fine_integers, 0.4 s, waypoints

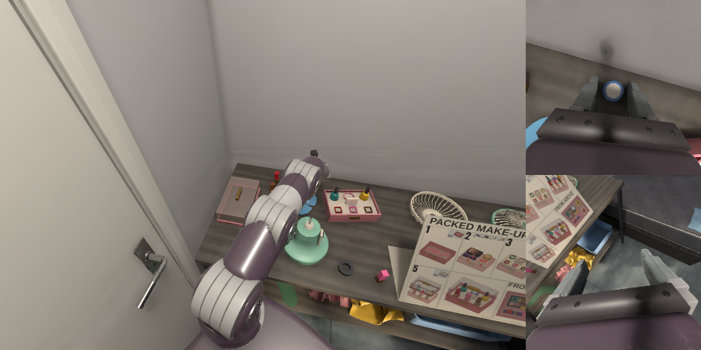R 212 -425 262, 71 -27 -65, -35 -94 0, 94. L 700 373 31, 51 36 -78, 57 -82 -1, 53. Base. Head 42 46. Camera 2 53 809, 52 46 -72, 66 -75 0
21169,-42491,26209,26747,-4832,12405,9400,69971,37308,3136,-26585,-8241,-9262,5349,0,0,0,7259,8029

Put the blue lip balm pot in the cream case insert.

21193,-42492,26203,26733,-4828,12426,9400,69961,37268,3131,-26589,-8242,-9234,2396,0,0,0,7251,8030
